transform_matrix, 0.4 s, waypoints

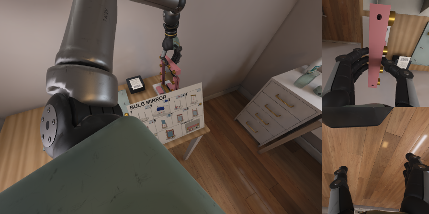R 92 -351 371, 0 -12 -99, 100 4 -1, 126, tips 0 -79 143, 23 77 145, 0 78 144, -23 78 145. L 584 519 1059, 4 -1 -100, -95 31 -4, 25, tips 0 21 145, 23 -22 147, 0 -22 147, -23 -22 147. Base. Head 49 53. Camera 106 59 1486, 40 45 -80, 75 -66 0
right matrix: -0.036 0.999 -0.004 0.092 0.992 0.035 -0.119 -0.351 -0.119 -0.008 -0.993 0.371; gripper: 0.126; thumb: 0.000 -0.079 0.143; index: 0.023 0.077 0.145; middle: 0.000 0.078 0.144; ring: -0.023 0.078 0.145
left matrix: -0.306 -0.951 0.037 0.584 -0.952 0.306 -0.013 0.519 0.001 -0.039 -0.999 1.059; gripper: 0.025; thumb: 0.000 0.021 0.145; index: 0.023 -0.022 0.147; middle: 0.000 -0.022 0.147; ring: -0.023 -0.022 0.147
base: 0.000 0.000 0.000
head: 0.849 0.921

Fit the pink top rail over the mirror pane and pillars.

right matrix: -0.036 0.999 -0.002 0.092 0.992 0.035 -0.119 -0.351 -0.119 -0.006 -0.993 0.371; thumb: 0.000 -0.080 0.143
left matrix: -0.305 -0.951 0.044 0.584 -0.952 0.305 -0.011 0.519 -0.003 -0.046 -0.999 1.052; gripper: 0.010; thumb: 0.000 0.008 0.140; index: 0.023 -0.013 0.144; middle: 0.000 -0.013 0.144; ring: -0.023 -0.013 0.144
base: 0.000 0.000 0.001
head: 0.847 0.921
